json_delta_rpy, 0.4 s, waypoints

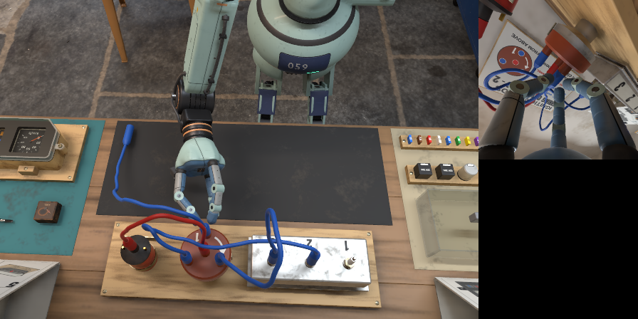R 586 -229 112, 98 16 -13, -18 97 -18, 15, tips 0 -16 149, 7 12 147, -13 10 149. Base. Camera 811 -148 772, -46 -3 -89, -4 100 -1

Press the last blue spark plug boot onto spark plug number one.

{"arm": {"position": {"x": -95.2, "y": -52.0, "z": 12.1}, "rotation": {"roll": -12.7, "pitch": 14.0, "yaw": -15.1}, "grip": 0.26, "thumb": {"thumb_x": 0.0, "thumb_y": -11.1, "thumb_z": -1.8}, "index": {"index_x": 14.4, "index_y": 1.7, "index_z": -0.1}, "middle": {"middle_x": -9.8, "middle_y": 3.6, "middle_z": -1.9}}, "base": {"forward": -0.1, "left": 0.0, "turn_left": 0.0}}
